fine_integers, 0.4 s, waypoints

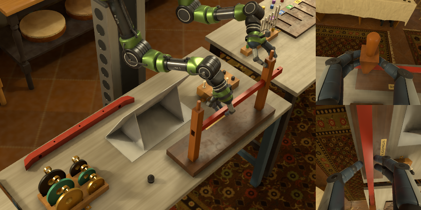R 613 -69 227, -1 18 -98, -100 2 1, 25, tips 0 -21 145, 12 21 147, -12 20 147. L 617 222 321, 77 -4 -64, -5 -100 0, 28, tips 0 24 143, 12 -22 145, -12 -22 145. Base. Camera 1314 -1160 1587, -49 49 -72, 70 71 1
61310,-6851,22691,-21066,21493,2044,2460,0,-2112,14513,1151,2068,14683,-1152,2048,14659,61726,22187,32051,28245,-616,13188,2844,0,2374,14335,1151,-2168,14531,-1152,-2192,14549,0,0,0

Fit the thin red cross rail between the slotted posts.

61625,2228,22383,-20795,21780,1878,2654,0,-2195,14528,1151,2065,14679,-1152,2077,14655,61736,22197,32007,28229,-610,13175,1357,0,875,13935,1152,-738,14077,-1152,-692,14049,0,-1,0
